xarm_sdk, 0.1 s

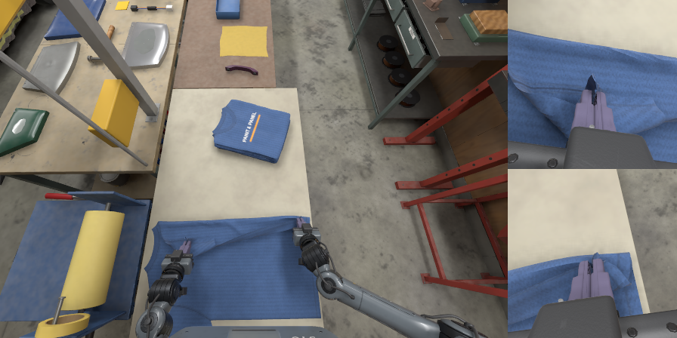R 307 -196 42, 62 1 -78, 1 -100 0, 4. L 215 265 59, 62 0 -78, 1 -100 0, 4. Base. Head 0 69. Camera 216 0 900, 36 0 -93, 0 -100 0
right.set_servo_cartesian([307.1, -195.6, 41.9, -179.7, -38.4, 0.2])
right.set_gripper_position(38)
left.set_servo_cartesian([215.1, 264.7, 59.1, 179.6, -38.5, 0.8])
left.set_gripper_position(36)
base.move(0.0, 0.0, 0.0)
head.move(0.0, 68.8)

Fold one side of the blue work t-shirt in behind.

right.set_servo_cartesian([312.5, -195.5, 54.2, -180.3, -35.9, 0.5])
right.set_gripper_position(0)
left.set_servo_cartesian([233.6, 264.6, 82.5, 180.3, -35.5, 0.4])
left.set_gripper_position(0)
